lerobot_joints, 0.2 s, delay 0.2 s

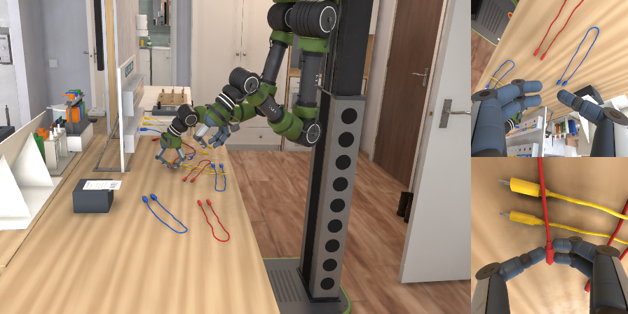R joints -21 8 83 -18 -56 -143, 555 -52 809, -1 10 -100, -99 15 3, 7, tips 0 -13 128, 12 12 130, -12 12 130. L joints 34 -6 136 11 -87 -162, 424 368 1033, 22 -26 -94, 76 64 0, 20, tips 0 19 130, 12 -18 131, -12 -18 130. Torso joints 687. Base. Camera 488 1662 1429, -11 -94 -31, -99 10 5
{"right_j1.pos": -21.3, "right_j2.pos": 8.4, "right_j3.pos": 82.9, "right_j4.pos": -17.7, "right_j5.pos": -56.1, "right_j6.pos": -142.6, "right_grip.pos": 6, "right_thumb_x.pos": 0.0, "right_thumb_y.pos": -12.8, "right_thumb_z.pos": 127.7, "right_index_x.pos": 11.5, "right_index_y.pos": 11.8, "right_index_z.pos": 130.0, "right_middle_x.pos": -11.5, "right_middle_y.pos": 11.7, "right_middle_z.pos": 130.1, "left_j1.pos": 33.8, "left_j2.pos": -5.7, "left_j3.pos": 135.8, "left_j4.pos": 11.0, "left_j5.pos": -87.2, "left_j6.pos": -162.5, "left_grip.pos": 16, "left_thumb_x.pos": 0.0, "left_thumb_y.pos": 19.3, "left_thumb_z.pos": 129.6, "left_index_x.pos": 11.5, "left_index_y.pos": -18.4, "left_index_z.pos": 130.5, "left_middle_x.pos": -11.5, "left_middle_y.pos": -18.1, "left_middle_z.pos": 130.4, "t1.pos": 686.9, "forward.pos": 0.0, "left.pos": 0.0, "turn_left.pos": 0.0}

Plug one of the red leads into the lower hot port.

{"right_j1.pos": -21.3, "right_j2.pos": 8.2, "right_j3.pos": 87.6, "right_j4.pos": -16.8, "right_j5.pos": -60.4, "right_j6.pos": -144.1, "right_grip.pos": 0, "right_thumb_x.pos": 0.0, "right_thumb_y.pos": -10.9, "right_thumb_z.pos": 126.7, "right_index_x.pos": 11.5, "right_index_y.pos": 9.5, "right_index_z.pos": 128.6, "right_middle_x.pos": -11.5, "right_middle_y.pos": 9.4, "right_middle_z.pos": 128.4, "left_j1.pos": 33.8, "left_j2.pos": -5.7, "left_j3.pos": 135.7, "left_j4.pos": 11.0, "left_j5.pos": -87.2, "left_j6.pos": -162.5, "left_grip.pos": 17, "left_thumb_x.pos": 0.0, "left_thumb_y.pos": 20.1, "left_thumb_z.pos": 129.6, "left_index_x.pos": 11.5, "left_index_y.pos": -18.5, "left_index_z.pos": 130.5, "left_middle_x.pos": -11.5, "left_middle_y.pos": -18.2, "left_middle_z.pos": 130.3, "t1.pos": 687.0, "forward.pos": 0.0, "left.pos": 0.0, "turn_left.pos": 0.0}
